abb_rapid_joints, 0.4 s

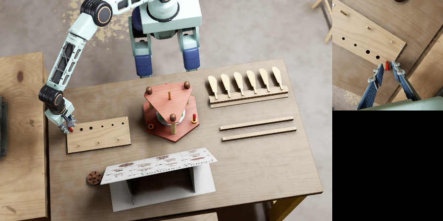R joints 54 62 21 54 -20 67 -81, 500 -472 65, 1 -1 -100, 71 -70 1, 29. Torso joints 395. Base. Camera 1286 -96 1747, -43 2 -90, 14 99 -4
MoveAbsJ [54.4,61.8,21.1,54.0,-20.5,66.6,-81.3], vmax, fine, tool0;
g_MoveTo 29.4;
Set_torso [394.8];
Set_base [0.0,0.0,0.0];

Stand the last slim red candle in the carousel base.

MoveAbsJ [54.4,61.8,21.1,54.1,-20.5,66.5,-81.3], vmax, fine, tool0;
g_MoveTo 0.4;
